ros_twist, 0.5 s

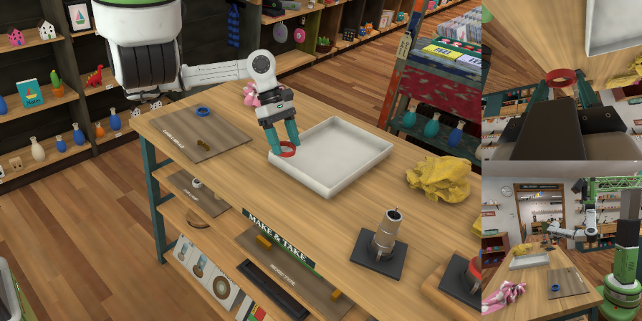R 688 -29 171, 2 -57 -82, 100 4 0, 57. Base. Camera 86 -628 757, 48 63 -61, 82 -58 4

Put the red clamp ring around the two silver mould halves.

twist: {linear: {x: 0.044, y: -0.235, z: 0.035}, angular: {x: -0.01, y: 0.00, z: -0.24}}
gripper: {position: 0.049}
cmd_vel: {linear: {x: 0.000, y: 0.000}, angular: {z: 0.000}}
